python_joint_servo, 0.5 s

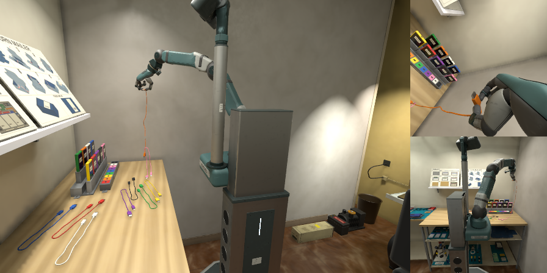R joints -48 20 61 54 -40, 493 465 515, 44 -9 -89, 19 98 0, 4, tips 18 34 106, 18 61 107, 6 45 63. Torso joints 650. Base. Camera -828 443 501, 94 -27 -20, -27 -96 3
arm.servo_j([-0.837, 0.352, 1.070, 0.943, -0.703])
arm.gripper.move(0.004)
arm.move_thumb(0.018, 0.034, 0.106)
arm.move_index(0.018, 0.061, 0.107)
arm.move_middle(0.006, 0.045, 0.063)
torso.move(0.650)
base.move(0.000, 0.000, 0.000)

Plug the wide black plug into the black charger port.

arm.servo_j([-0.744, 0.314, 1.149, 0.905, -0.702])
arm.gripper.move(0.000)
arm.move_thumb(0.018, 0.038, 0.105)
arm.move_index(0.019, 0.057, 0.105)
